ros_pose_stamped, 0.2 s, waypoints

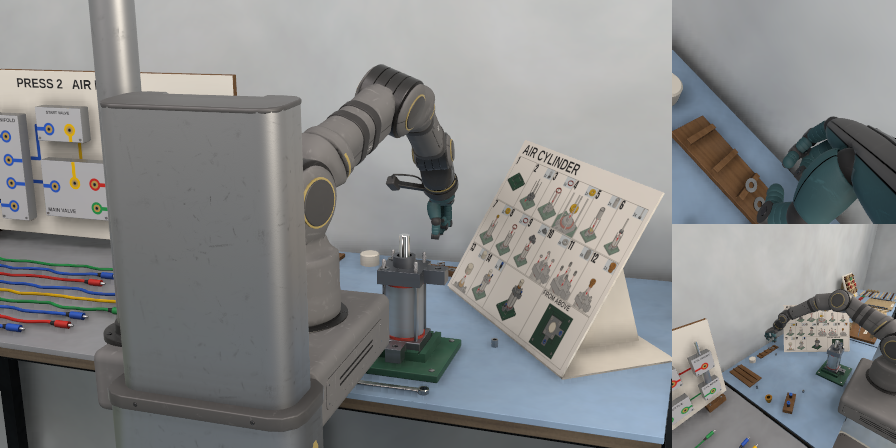R 685 -39 871, -2 1 -100, 100 0 -2, 11, tips 14 23 90, 14 56 91, 5 36 62. Base. Camera -1058 -487 1414, 90 34 -27, 35 -94 -2
pose: {position: {x: 0.6851, y: -0.0395, z: 0.8713}, orientation: {x: -0.707, y: -0.708, z: 0.003, w: 0.009}}
gripper: {position: 0.0110}
thumb: {thumb_x: 0.0142, thumb_y: 0.0227, thumb_z: 0.0902}
index: {index_x: 0.0144, index_y: 0.0562, index_z: 0.0912}
middle: {middle_x: 0.0051, middle_y: 0.0365, middle_z: 0.0621}
base: {forward: 0.0000, left: 0.0000, turn_left: 0.000}

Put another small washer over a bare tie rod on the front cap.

pose: {position: {x: 0.6969, y: -0.0381, z: 0.8487}, orientation: {x: -0.731, y: -0.683, z: 0.003, w: 0.000}}
gripper: {position: 0.0113}
index: {index_x: 0.0142, index_y: 0.0558, index_z: 0.0910}
middle: {middle_x: 0.0047, middle_y: 0.0366, middle_z: 0.0621}
